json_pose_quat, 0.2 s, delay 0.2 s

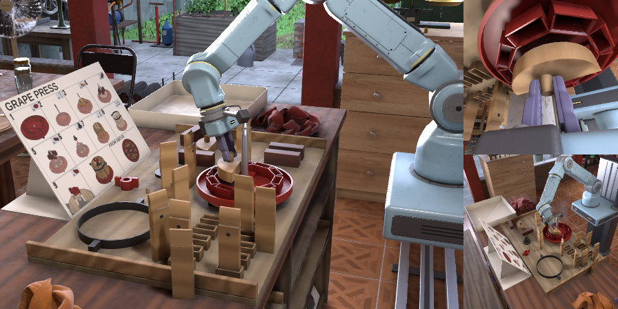R 550 129 121, -33 9 -94, -26 -97 0, 15. Base. Camera 167 1302 621, 28 -88 -37, -95 -30 0
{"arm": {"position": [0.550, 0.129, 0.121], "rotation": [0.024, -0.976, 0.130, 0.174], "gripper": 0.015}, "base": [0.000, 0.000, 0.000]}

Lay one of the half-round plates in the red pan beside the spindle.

{"arm": {"position": [0.550, 0.128, 0.105], "gripper": 0.000}}
